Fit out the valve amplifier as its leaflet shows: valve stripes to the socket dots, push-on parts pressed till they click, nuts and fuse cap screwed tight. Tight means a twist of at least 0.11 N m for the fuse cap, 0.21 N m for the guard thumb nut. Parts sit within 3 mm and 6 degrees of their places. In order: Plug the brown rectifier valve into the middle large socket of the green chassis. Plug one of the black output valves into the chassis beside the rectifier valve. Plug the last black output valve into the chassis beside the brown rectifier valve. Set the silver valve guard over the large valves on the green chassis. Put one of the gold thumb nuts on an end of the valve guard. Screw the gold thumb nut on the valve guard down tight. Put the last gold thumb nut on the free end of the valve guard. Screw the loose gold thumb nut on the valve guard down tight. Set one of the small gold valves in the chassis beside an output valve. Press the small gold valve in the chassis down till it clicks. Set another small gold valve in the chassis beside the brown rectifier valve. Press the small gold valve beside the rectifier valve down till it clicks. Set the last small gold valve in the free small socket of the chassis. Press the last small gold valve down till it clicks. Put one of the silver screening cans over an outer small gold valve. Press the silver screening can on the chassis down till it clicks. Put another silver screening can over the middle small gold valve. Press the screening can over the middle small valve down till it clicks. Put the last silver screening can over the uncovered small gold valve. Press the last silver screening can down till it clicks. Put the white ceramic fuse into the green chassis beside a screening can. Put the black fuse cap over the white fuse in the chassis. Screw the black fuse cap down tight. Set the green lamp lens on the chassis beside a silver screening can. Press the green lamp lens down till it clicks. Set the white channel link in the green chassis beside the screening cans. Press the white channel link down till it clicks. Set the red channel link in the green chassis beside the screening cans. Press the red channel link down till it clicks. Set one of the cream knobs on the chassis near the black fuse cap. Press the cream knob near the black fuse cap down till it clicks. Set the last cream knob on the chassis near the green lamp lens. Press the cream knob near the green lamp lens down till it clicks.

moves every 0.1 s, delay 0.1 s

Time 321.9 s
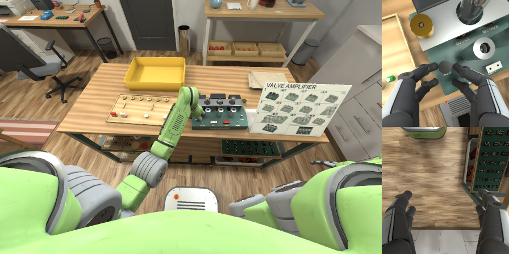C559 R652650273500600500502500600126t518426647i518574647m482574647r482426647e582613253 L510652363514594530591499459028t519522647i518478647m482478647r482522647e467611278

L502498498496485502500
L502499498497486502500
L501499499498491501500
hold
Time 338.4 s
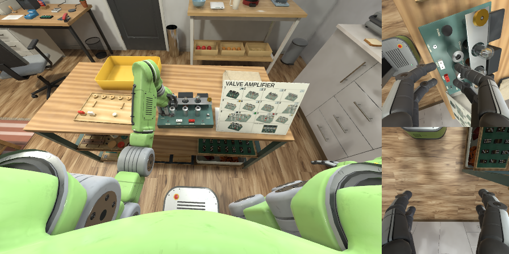C559 R652649273500600500502500600126t518426647i518574647m482574647r482426647e582612253 L476631359520597514529481594034t518525647i518475646m482475647r482524646e456607283

Re500501500 L490500502496482497500e496495501
L490500502496482497500e497498502
L490499502496482497500e497500504
L489499502496482497500e497500504
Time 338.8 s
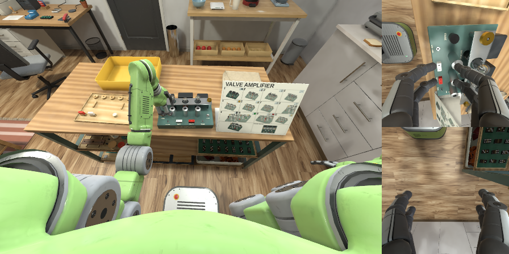C559 R652650273500600500502500600126t518426647i518574647m482574647r482426647e582613253 L472631361521597513502486599034t518525647i518475646m482475647r482524646e455606284

Re500501500 L490499502496482498500e497496501
L490500502496482498500e497497502
L490500502496482497500e497500504
Re500501500 L490499502496483497500e497497502
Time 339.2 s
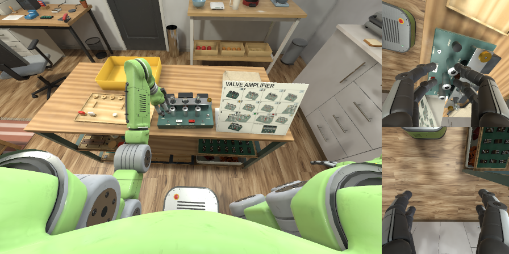C559 R652650273500600500502500600126t518426647i518574647m482574647r482426647e582613253 L468631362521597513475493596034t518525647i518475646m482475647r482524646e453605285

L490499502496483498500e497496503
L490500502496482498500e497499504
L490500502496482497500e497501504
L490499503497482497500
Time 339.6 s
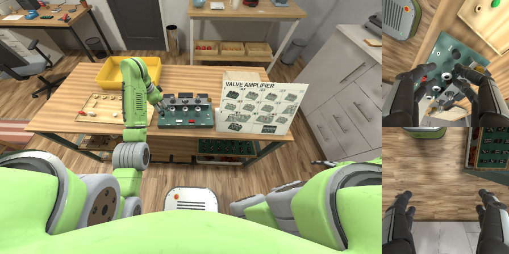C559 R652650273500600500502500600126t518426647i518574647m482574647r482426647e582614253 L464631363521597512450500586034t518525647i518475646m482475647r482524646e452604287

L490499502496482498500
L490499502496483498500
L490499502496483498500
L490500502496482498500
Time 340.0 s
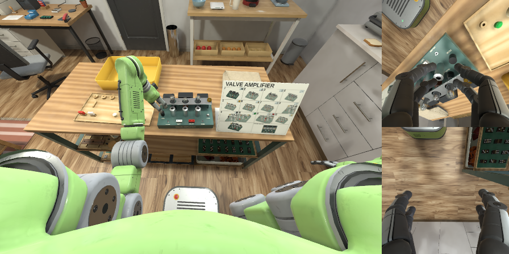C559 R652650273500600500502500600126t518426647i518574647m482574647r482426647e582614253 L460631365521597512429507570034t518525647i518475646m482475647r482524646e450604288

L490500502496482497500
L490500503496482497500
L490500502496482498500
L490499502496483498500
